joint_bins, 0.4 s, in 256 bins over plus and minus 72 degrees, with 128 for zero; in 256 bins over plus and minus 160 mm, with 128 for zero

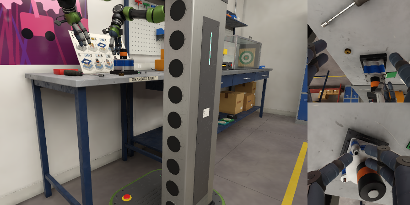R joints -18 3 95 35 -98 84, 459 -47 979, 11 -5 -99, 45 -89 10, 18, tips 0 -18 145, 12 17 147, -12 17 146. L joints 13 -16 116 35 -72 158, 400 183 1013, -10 -36 -93, 97 -26 0, 96, tips 0 57 145, 12 -56 147, -12 -56 147. Torso joints 827. Base. Camera -521 670 918, 67 -72 -20, -73 -68 1

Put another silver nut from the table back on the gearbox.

128 126 131 118 152 169 37 128 128 128 128 128 128 128 128 128 128 128 128 128 128 128 194 128 128 128 128 128 128 128 128 128 128 128 128 128
